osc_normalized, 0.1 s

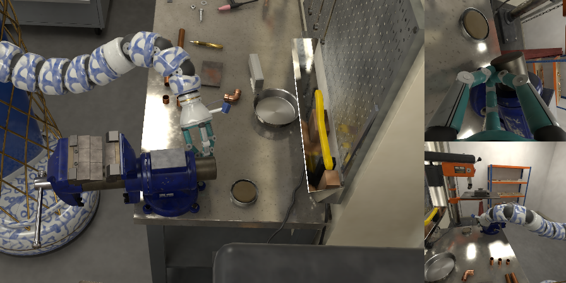R 814 253 108, 71 -27 -64, -1 -92 38, 1, tips 0 -8 148, -5 1 141, -12 -4 147. Camera 1354 -346 1286, -39 44 -81, 70 71 5

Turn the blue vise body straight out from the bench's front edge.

[0.014, -0.008, 0.001, 0.000, 0.005, -0.017, 1.00, 0.000, 0.000, 0.000, 0.000, 0.000, 0.000, 0.000, 0.000, 0.000]
